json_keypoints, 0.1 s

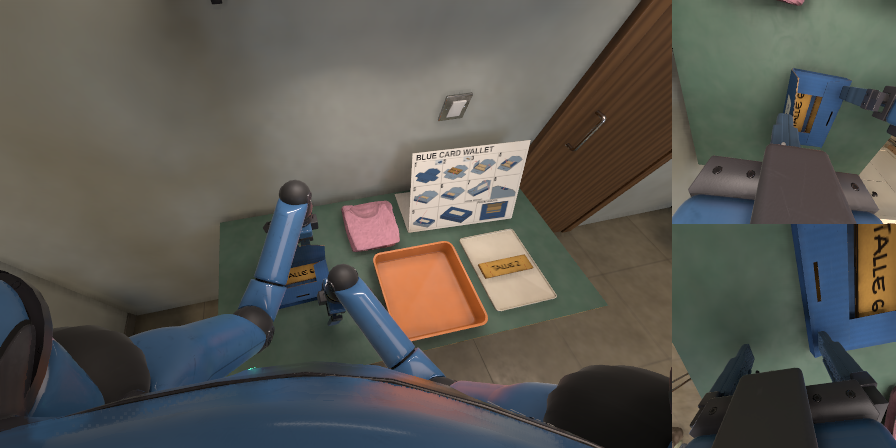R 338 43 38, -2 17 -98, 96 29 3, 93. L 503 130 146, -3 -1 -100, -95 -30 3, 0. Base. Camera 98 4 889, 54 4 -84, 7 -100 0
{"right": {"points": [341.0, 22.2, 156.4, 284.3, 26.7, 36.6, 392.6, 59.0, 39.9]}, "left": {"points": [506.2, 131.3, 265.7, 493.2, 126.8, 146.1, 512.3, 132.7, 145.5]}, "base": [0.0, 0.0, 0.000]}

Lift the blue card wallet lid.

{"right": {"points": [341.9, 22.0, 149.0, 281.5, 25.3, 30.9, 390.2, 57.9, 30.7]}, "left": {"points": [471.4, 120.8, 251.3, 454.6, 115.9, 132.1, 475.0, 122.3, 130.9]}, "base": [0.0, 0.1, 0.000]}
